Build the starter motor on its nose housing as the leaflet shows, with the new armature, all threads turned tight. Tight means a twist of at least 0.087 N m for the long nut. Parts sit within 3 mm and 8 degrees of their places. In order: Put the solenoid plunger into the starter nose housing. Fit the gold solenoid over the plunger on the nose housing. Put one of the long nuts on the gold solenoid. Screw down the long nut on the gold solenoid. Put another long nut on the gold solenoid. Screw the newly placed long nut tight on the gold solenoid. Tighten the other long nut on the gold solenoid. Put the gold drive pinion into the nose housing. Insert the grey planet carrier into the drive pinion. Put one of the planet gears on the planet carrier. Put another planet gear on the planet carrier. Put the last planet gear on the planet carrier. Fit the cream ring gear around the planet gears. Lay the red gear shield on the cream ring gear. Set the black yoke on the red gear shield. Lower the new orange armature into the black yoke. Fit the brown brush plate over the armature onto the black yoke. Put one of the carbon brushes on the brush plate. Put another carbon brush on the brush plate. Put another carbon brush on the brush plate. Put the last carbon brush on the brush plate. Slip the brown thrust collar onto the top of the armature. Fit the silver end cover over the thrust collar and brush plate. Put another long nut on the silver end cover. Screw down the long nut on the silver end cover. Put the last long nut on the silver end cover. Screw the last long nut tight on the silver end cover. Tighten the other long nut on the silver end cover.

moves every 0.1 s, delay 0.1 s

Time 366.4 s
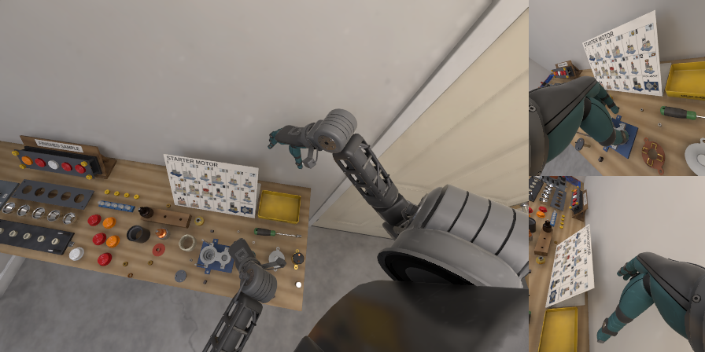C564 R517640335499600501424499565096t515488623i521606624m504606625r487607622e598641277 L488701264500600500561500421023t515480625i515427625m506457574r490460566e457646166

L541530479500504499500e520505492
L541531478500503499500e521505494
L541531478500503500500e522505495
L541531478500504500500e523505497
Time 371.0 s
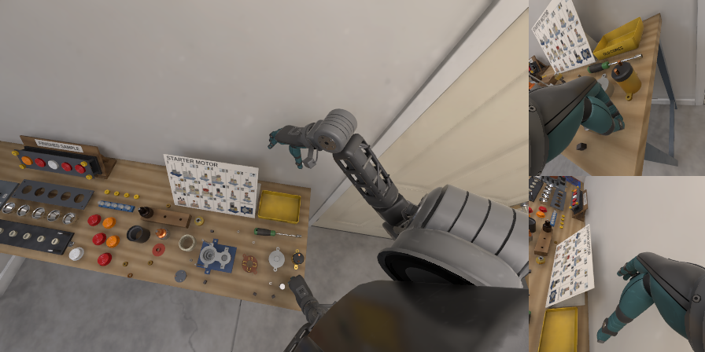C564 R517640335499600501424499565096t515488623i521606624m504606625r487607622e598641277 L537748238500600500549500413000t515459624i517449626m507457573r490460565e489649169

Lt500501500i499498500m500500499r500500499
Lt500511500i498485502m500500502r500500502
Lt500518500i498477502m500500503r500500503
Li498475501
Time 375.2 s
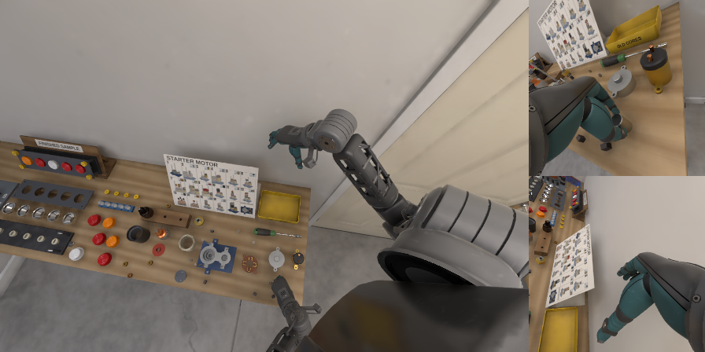C564 R517640335499600501424499565096t515488623i521606624m504606625r487607622e598641277 L520749236500600499549500413011t515472625i515433626m507457574r490460566e477649162

Lt500500499i500505500
Lt500496499i500503499
Lt501489497i501508498m500500498r500500498
Lt502483495i502512496m500500497r500500497
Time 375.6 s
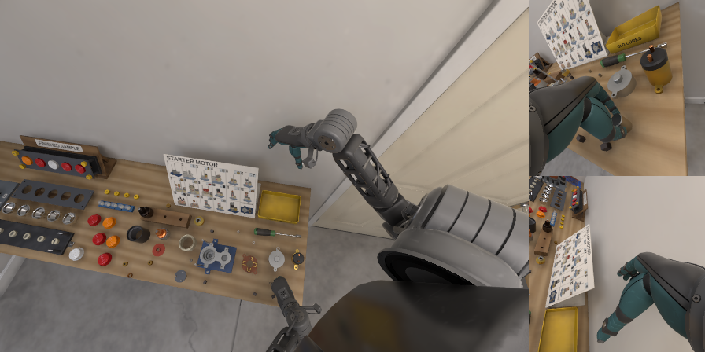C564 R517640335499600501424499565096t515488623i521606624m504606625r487607622e598641277 L520749236500600499549500413009t515470625i515435625m507457574r490460566e477649162

Lt501484495i502513496m500500497r500500497
Li502514496m500500497r500500497
Lm500500497r500500497
Lm500500497r500500497
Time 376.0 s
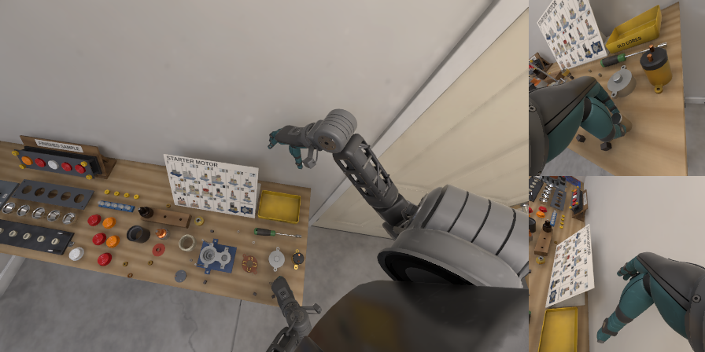C564 R517640335499600501424499565096t515488623i521606624m504606625r487607622e598641277 L520749236500600499549500413007t515469624i515435625m507456570r490460562e477649162

Lm500500497r500500497
hold
L498493501t501486496m500500497r500499497
L495481502e487499495
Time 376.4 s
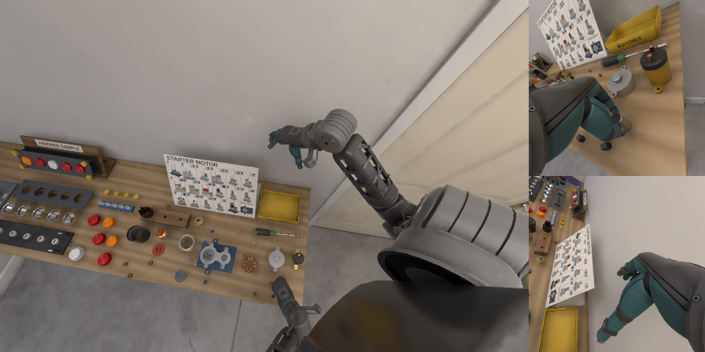C564 R517640335499600501424499565096t515488623i521606624m504606625r487607622e598641277 L519748237500600499549500413008t515469624i515435625m507456566r490459558e476649162

L484475506500500501500m500500497
L469478514m500499498r500499499
L457484519
L451487522e468493502
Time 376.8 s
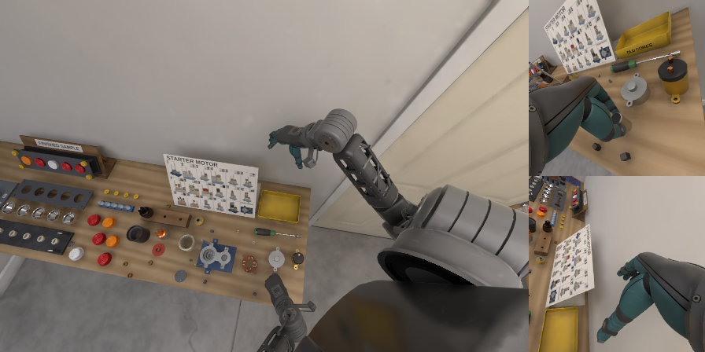C564 R517639335499600501424499565096t515488623i521606624m504606625r487607622e598641277 L508739242499600499549500413008t515469624i515435625m507456563r490458556e466648160

L451489521m500499499r500499499e468492504
L451490522501500500500e471492505
L452490522e473491505
L451490522501500501500e474490506
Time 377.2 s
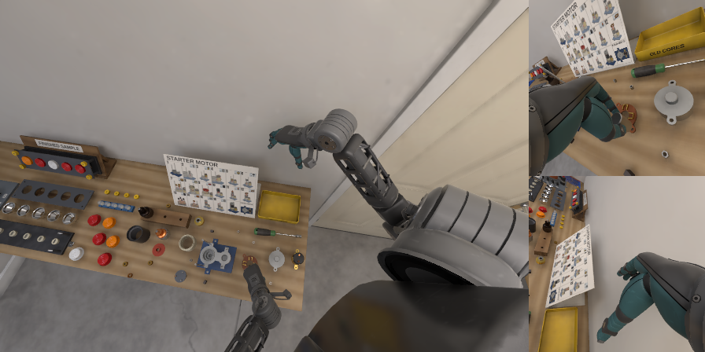C564 R517640335499600501424499565096t515488623i521606624m504606625r487607622e598641277 L488735250499600500549500413008t515469624i515435625m507455562r490457555e454644162

L451489522e475490507
L451490521e476490507
L454491520e478490508
L459492518e482490508
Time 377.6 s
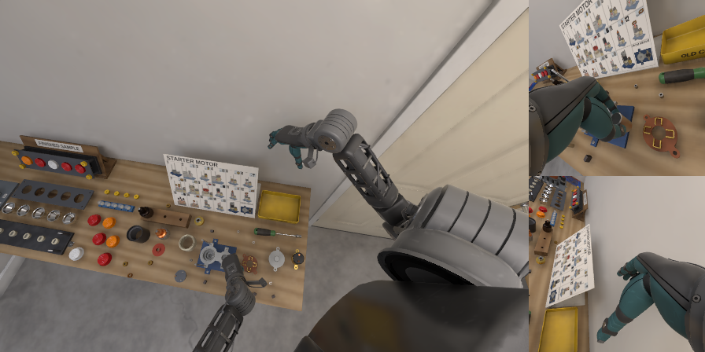C564 R517640335499600501424499565096t515488623i521606624m504606625r487607622e598641277 L467731259498600501549501413008t515469624i515435625m507455562r490457555e444640165

L468496514e487493508
L478504510
L487507505
hold
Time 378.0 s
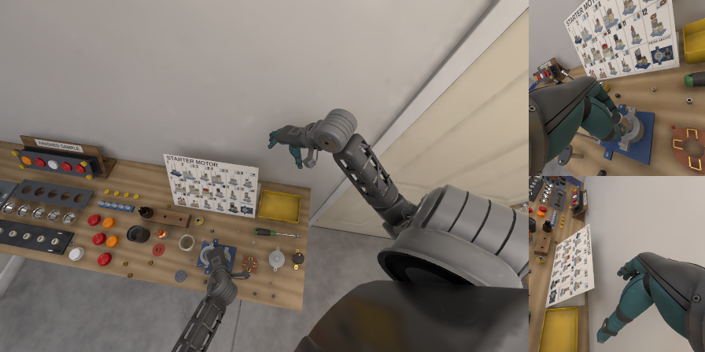C564 R517639335499600501424499565096t515488623i521606624m504606625r487607622e598641277 L457731264499600501549501413008t515469624i515435625m507455562r490457555e441638168

hold
hold
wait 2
L500501500501500500500
L500502500501501499500
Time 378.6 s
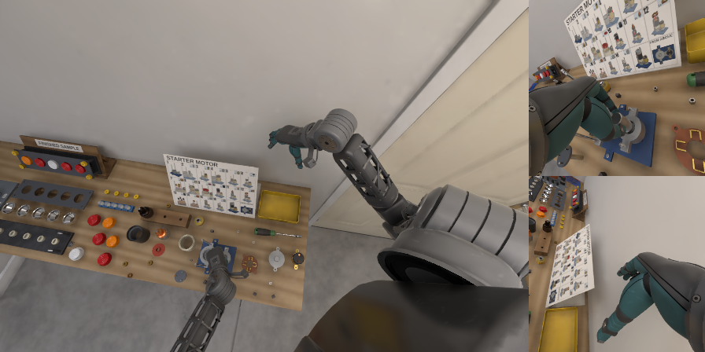C564 R517639335499600501424499565096t515488623i521606624m504606625r487607622e598641277 L457731264498600501549502413008t515469624i515435625m507455562r490457555e441638168

L500504500501500499500
L499505500
L501505500
L500505501
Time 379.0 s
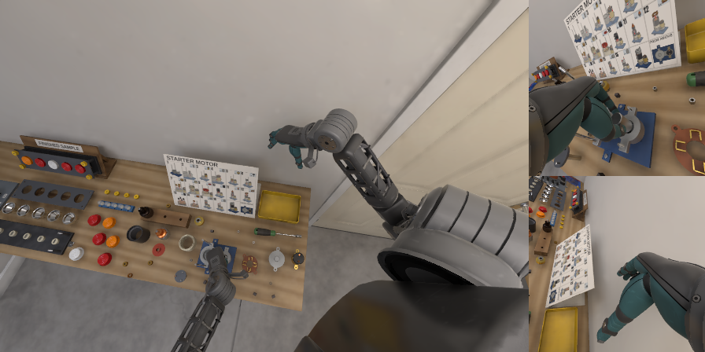C564 R517639335499600501424499565096t515488623i521606624m504606625r487607622e598641277 L457733264499600502549502413008t515469624i515435625m507455562r490457555e442639168

L500505501
L500506500
L500505499
L500505500
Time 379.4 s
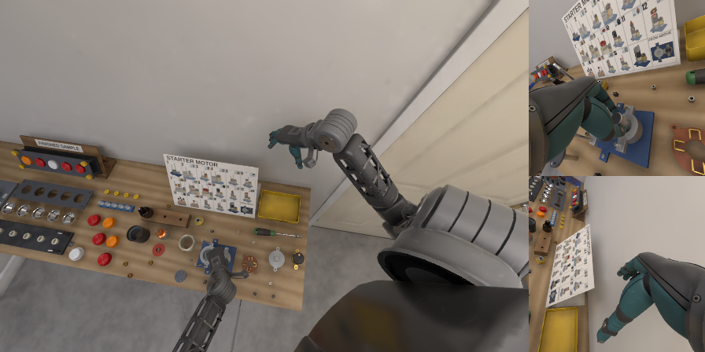C564 R517639335499600501424499565096t515488623i521606624m504606625r487607622e598641277 L457736264499600502549502413008t515469624i515435625m507455562r490457555e443639169

L500503500
Li502515495
L500500500
hold
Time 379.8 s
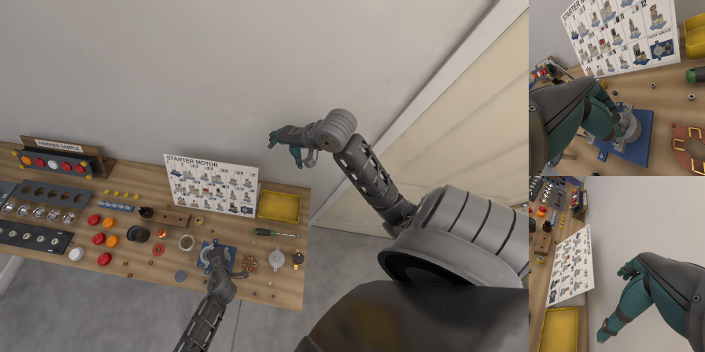C564 R517639335499600501424499565096t515488623i521606624m504606625r487607622e598641277 L457737264499600502549502413008t515469624i515435625m507455562r490457555e443640169

hold
L500501500t500493498i501507498
Lt500499500i500500501
Lt500502500i500498500
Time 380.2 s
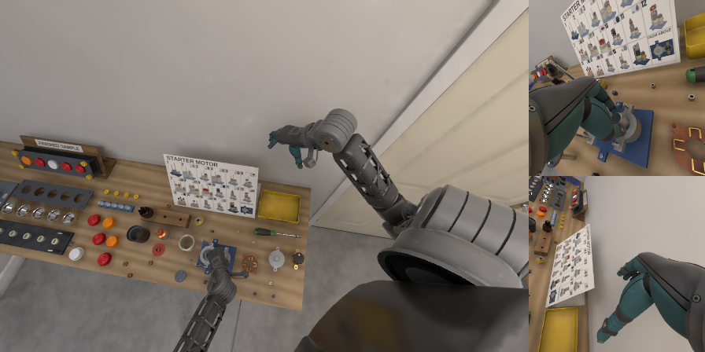C564 R517639335499600501424499565096t515488623i521606624m504606625r487607622e598641277 L457737264499600502549502413010t515470624i515435626m507455562r490457555e444640169

Lt500504500i500496500
Lt500507500i500495499m500500502r500501503
Lm500501506r500502506
Li500499500r500502508
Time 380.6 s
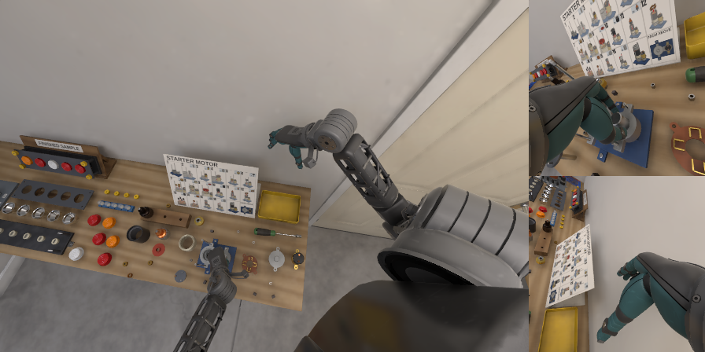C564 R517639335499600501424499565096t515488623i521606624m504606625r487607622e598641277 L457737264499600502549502413018t515476624i515430625m507455565r490458558e444640169

Lm499500506
Lm499500505r500500504
Lm500501504
Lm500501503r500500502
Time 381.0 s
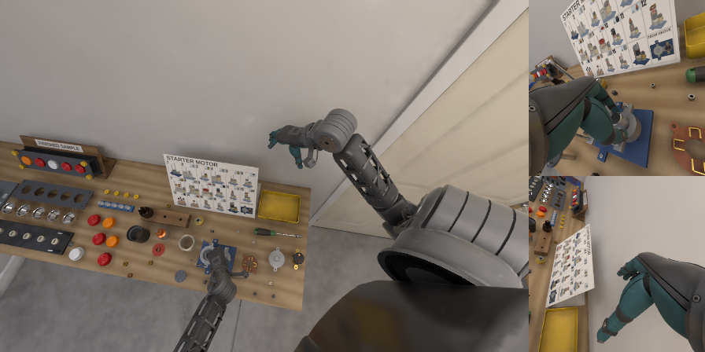C564 R517639335499600501424499565096t515488623i521606624m504606625r487607622e598641277 L457737264499600502549502413019t515477624i515429625m506456572r490459565e444640169

Lm500500502
hold
L502493500500501500500
L505482499500503500500
L517479500500506500500t500512500i500488500e491494496
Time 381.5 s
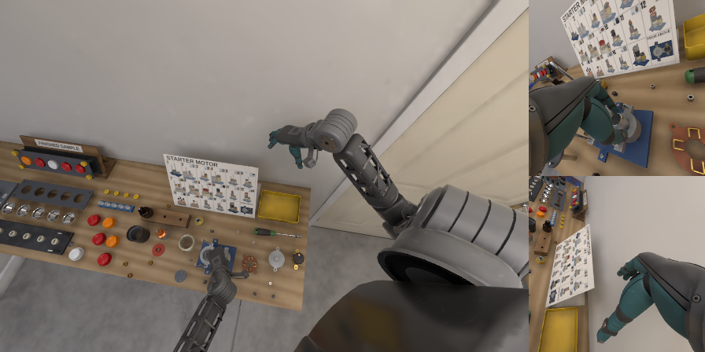C564 R517639335499600501424499565096t515488623i521606624m504606625r487607622e598641277 L458734264499600502547502412019t515477624i515429625m506456574r490459566e442639168

L534485500499509500500t500515500i500485500e498498501
L548492501499511500500e506504505
L553497500499512500500e511507507
L553499499500513500500i500499500e513507509
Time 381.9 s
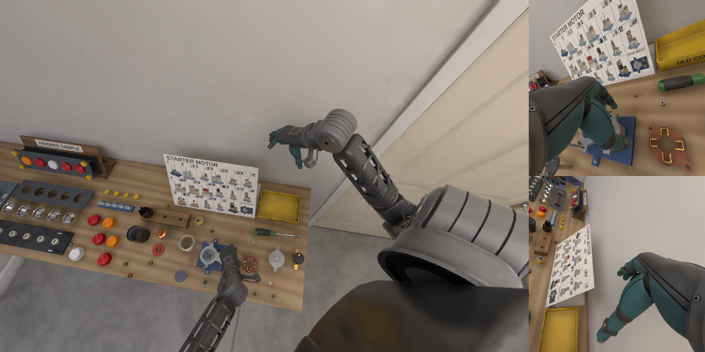C564 R517640335499600501424499565096t515488623i521606624m504606625r487607622e598641277 L475730264500600501534501406041t514491624i515415625m506456574r490459566e444640169

L553499500500513500500
L554500500499513500500
L554500500499513500500
L553500500499513500500e517506515
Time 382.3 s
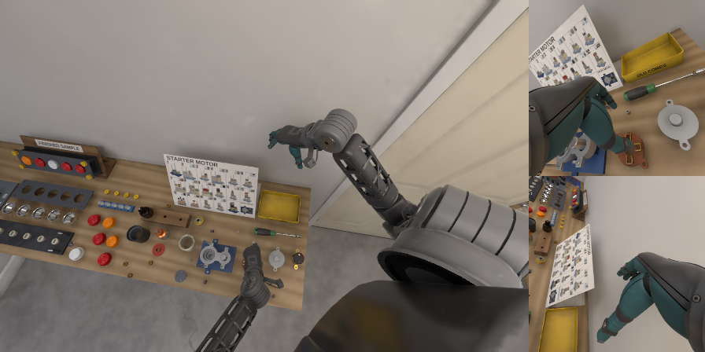C564 R517640335499600501424499565096t515488623i521606624m504606625r487607622e598641277 L498729264499600501515501401041t515492624i515415625m506456574r490459566e451643174

L552499500500513500500e517505517
L553499501500513499500e519505517
L554500500499513499500e522505517
L550500500499512500500e522504517
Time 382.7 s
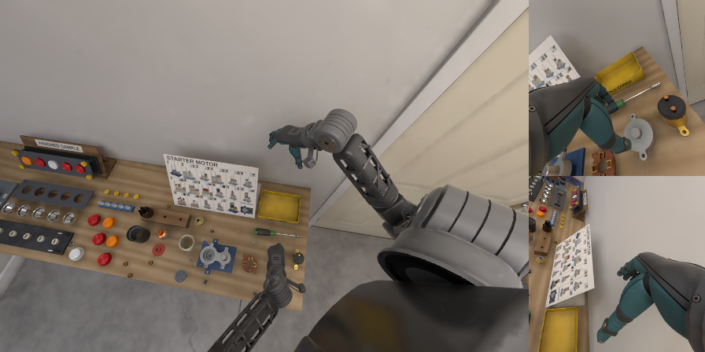C564 R517640335499600501424499565096t515488623i521606624m504606625r487607622e598641277 L520729264500600500496500400041t515492624i515415625m506456574r490459566e459645181

L544499500500510500500e520503515
L535499500500508500500
L527500500499507500500
L518500500499505500500
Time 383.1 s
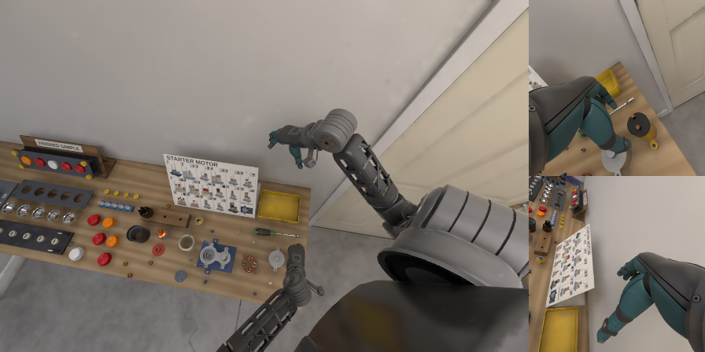C564 R517639335499600501424499565096t515488623i521606624m504606625r487607622e598641277 L535729264499600499484499401041t515492624i515415625m506456574r490459566e466646187

hold
hold
hold
hold
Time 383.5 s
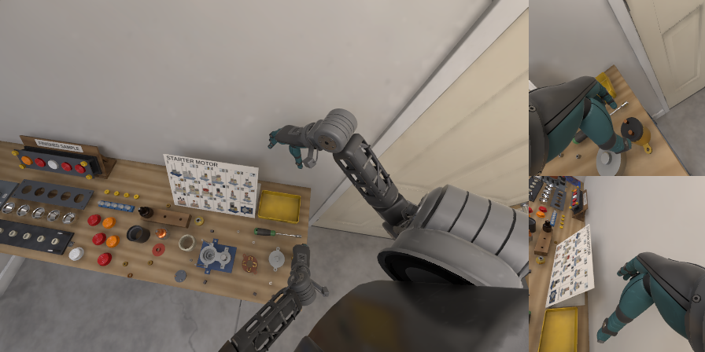C564 R517639335499600501424499565096t515488623i521606624m504606625r487607622e598641277 L538729264500600499481499402041t515492624i515415625m506456574r490459566e467646187

L500512500
L500523500
L501526500
L500522501
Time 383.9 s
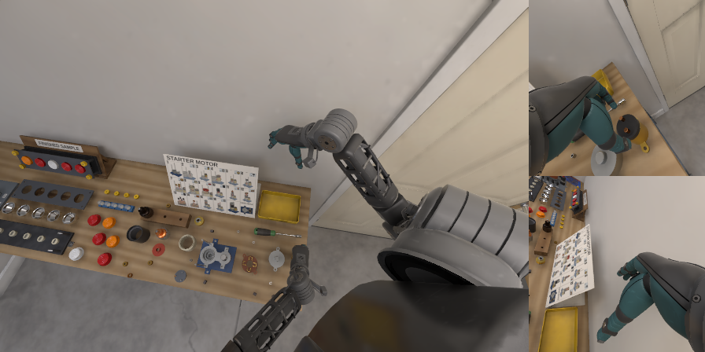C564 R517639335499600501424499565096t515488623i521606624m504606625r487607622e598641277 L538736264500600499481499402041t515492624i515415625m506456574r490459566e471646188

L500518501
L500513500
L500507499
hold
